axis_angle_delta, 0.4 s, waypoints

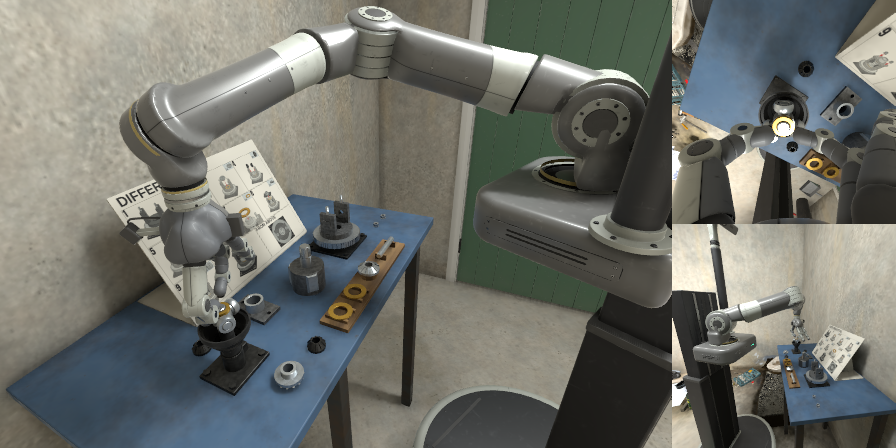R 336 566 148, 0 0 -100, 80 -60 0, 22, tips 0 -24 157, 30 122 160, 0 21 160, -30 121 160. Base. Camera -151 677 520, 71 -52 -47, -62 -78 -7

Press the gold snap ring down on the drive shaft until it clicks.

position: 0.3 0.5 1.6; rotation: -0.05 0.08 1.00 0.5; gripper: 1.2; thumb: 0.0 0.5 0.0; index: 0.0 0.4 -0.3; middle: 0.0 -0.5 0.0; ring: 0.0 0.3 -0.4
base: 0.0 0.0 0.0
